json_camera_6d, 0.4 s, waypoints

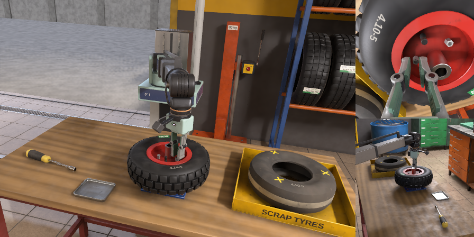R 0 112 892, -5 92 39, -75 -30 60, 14. Base. Camera 586, 5 -92 -39
{"arm": {"position": [0.000, 0.112, 0.892], "rotation": [-0.664, 0.262, -0.701, -0.746, -0.295, 0.597], "gripper": 0.014}, "base": [0.000, 0.000, 0.000]}

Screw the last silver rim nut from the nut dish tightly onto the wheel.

{"arm": {"position": [0.000, 0.112, 0.892], "rotation": [0.339, 0.387, -0.858, -0.939, 0.087, -0.332], "gripper": 0.014}, "base": [0.000, 0.000, 0.000]}
